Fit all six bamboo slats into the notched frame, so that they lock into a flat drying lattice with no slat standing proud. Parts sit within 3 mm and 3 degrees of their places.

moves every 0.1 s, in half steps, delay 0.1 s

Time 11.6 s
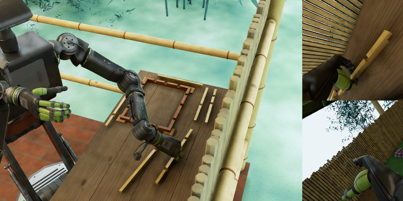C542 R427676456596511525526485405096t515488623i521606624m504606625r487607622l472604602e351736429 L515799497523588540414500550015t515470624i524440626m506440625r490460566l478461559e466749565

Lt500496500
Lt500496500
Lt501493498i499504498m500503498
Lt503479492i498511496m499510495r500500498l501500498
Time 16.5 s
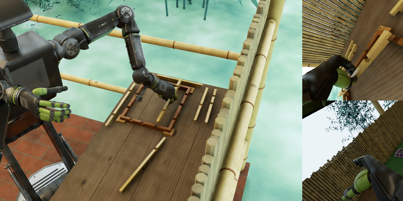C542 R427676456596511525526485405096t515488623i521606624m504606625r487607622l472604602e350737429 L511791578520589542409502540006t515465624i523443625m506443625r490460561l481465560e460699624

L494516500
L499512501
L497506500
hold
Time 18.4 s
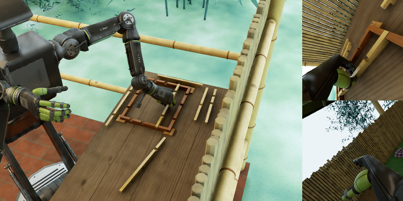C542 R427676456596511525526485405096t515488623i521606624m504606625r487607622l472604602e350737429 L511799578521588542408503540006t515465624i523443625m506443625r490460561l481465560e460706623

L499500501
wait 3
Lt501488496i499507498m500506497l500500501
L497500500t501500500i500501500m500501500l500499500
Lt500502500i500498500m500498500l501500500
Lt500504500i500496500m500496500l501500500
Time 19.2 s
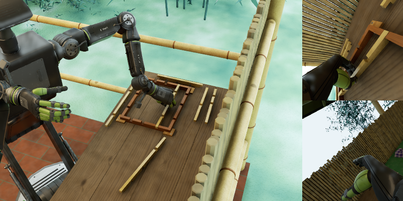C542 R427676456596511525526485405096t515488623i521606624m504606625r487607622l472604602e350737429 L511799578521588542408503540008t514466624i524443626m506443625r490460561l481465560e460706623

Lt500507500i500490500m500490500r500500501l500499500
Lt501508500i500490500r500500502
Lt501504500i500494500
Lr500500502l500499500
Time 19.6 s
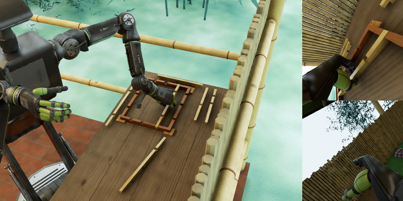C542 R427676456596511525526485405096t515488623i521606624m504606625r487607622l472604602e350737429 L511800578521588542408503540023t514473624i524435626m506435625r490460562l480464560e460707623

Lm501500500r500500502l500499500
Lr500500502l500499500
L497490500r500500502l500499500
L497478500r500500502l500499500
L510464499l500499500
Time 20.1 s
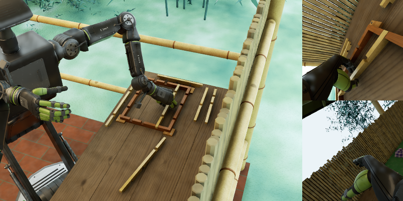C542 R427676456596511525526485405096t515488623i521606624m504606625r487607622l472604602e350737429 L511799578521588542408503540026t515474624i524433626m507433625r490460565l479463560e460706623

L530454497500498500500l500499500
L554454494l500499500
L580460493501496501500
L595470490501496501500l500499500
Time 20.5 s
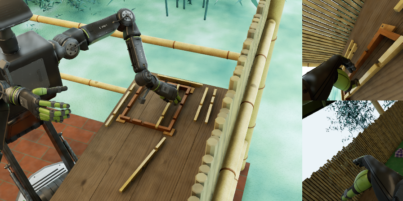C542 R426676456596511525526485405096t515488623i521606624m504606625r487607622l472604602e350737429 L520790577520588542408503539026t515474624i524433626m507433625r490460566l479462560e460704623

L600478489501496501500
L598484490501496501500
L600488491501496499500
L597494491501496499500
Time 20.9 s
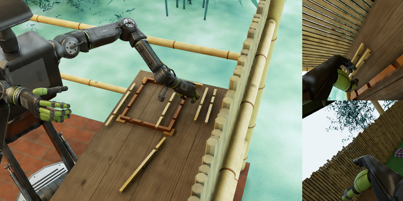C542 R427676456596511525526485405096t515488623i521606624m504606625r487607622l472604602e350737429 L539786575517588544407501536026t515474624i524433626m507433625r490460566l479461560e463715619

L590500489503496500500e528556429
L576506491e527544428
L560510492501498499500
L540516497
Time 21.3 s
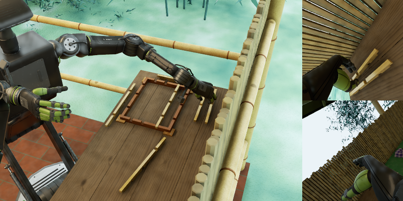C542 R427676456596511525526485405096t515488623i521606624m504606625r487607622l472604602e350737429 L559787573515588545406500533026t515474624i524433626m507433625r490460566l479461560e468727605

L520516498
L506510500
L500502500
hold
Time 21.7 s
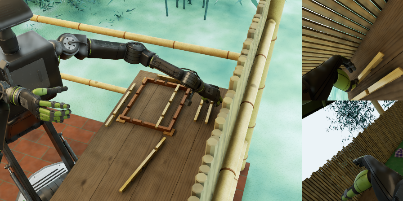C542 R427676456596511525526485405096t515488623i521606624m504606625r487607622l472604602e350737429 L565790573515588545405500532026t515474624i524433626m507433625r490460566l479461560e470731597

hold
hold
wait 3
L497508503
L496522504500498500500
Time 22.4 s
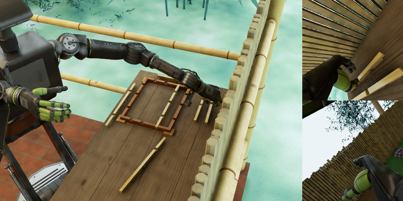C542 R427676456596511525526485405096t515488623i521606624m504606625r487607622l472604602e350737429 L565790573515588545405500532026t515474624i524433626m507433625r490460566l479461560e470731597

L493532504
L494534503
L496526501
L497516500
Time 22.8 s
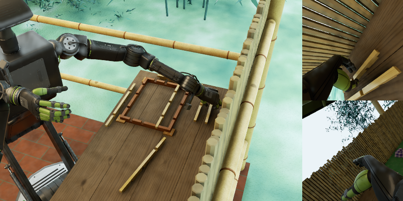C542 R427676456596511525526485405096t515488623i521606624m504606625r487607622l472604602e350737429 L564797573515588545405500532026t515474624i524433626m507433625r490460566l479461560e470734595

hold
hold
hold
hold
Lt500495501i500506500m500506500
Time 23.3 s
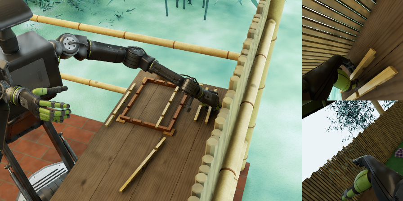C542 R427676456596511525526485405096t515488623i521606624m504606625r487607622l472604602e350737429 L564800573515588546405500532026t515474624i524433626m507433625r490460566l479461560e469735594

Lt500490501m500510500
Lt500490500i500506500m500505500
Lt500494500i500506500m500505500
Lt500492497i499505498m499504498l500500499
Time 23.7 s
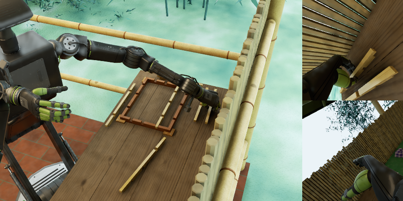C542 R427676456596511525526485405096t515488623i521606624m504606625r487607622l472604602e350737429 L564800573515588546405500532011t515465625i524439626m507440626r490460566l479461560e469735594

Lt502479492i498511496m499512495r500500497l500500498
Lt504468484i497515493m499516491l501500497
Lt504471486i498514494m499514492
Lt503472487m499515493r500500497l501499497
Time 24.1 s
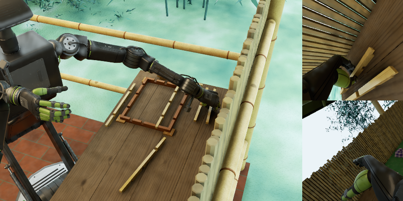C542 R427676456596511525526485405096t515488623i521606624m504606625r487607622l472604602e350737429 L564800573515588545405500532006t516463624i523442625m507442625r491460563l479461557e469735594

Lt503473488
Lt503474488i498514495m498514493r500500497l500500498
Li497513495m497514493l502503502
hold
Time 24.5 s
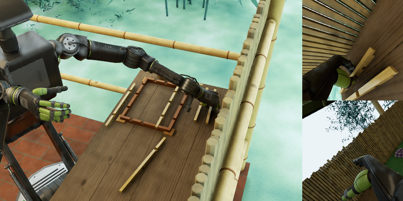C542 R427676456596511525526485405096t515488623i521606624m504606625r487607622l472604602e350737429 L564799573515588546405500532006t516463624i524442625m506442625r491460560l480461555e469735594

Li497513495l502502503
Lt502475489l502502503
Ll502502503
hold
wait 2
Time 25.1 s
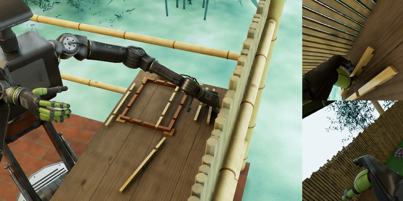C542 R427676456596511525526485405096t515488623i521606624m504606625r487607622l472604602e350737429 L564800573515588545405500532006t516463624i523441625m506442625r491460560l482465560e469735594

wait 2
L496480501
L493460501500498500500
L478442506501486499500
L463434509501474499500
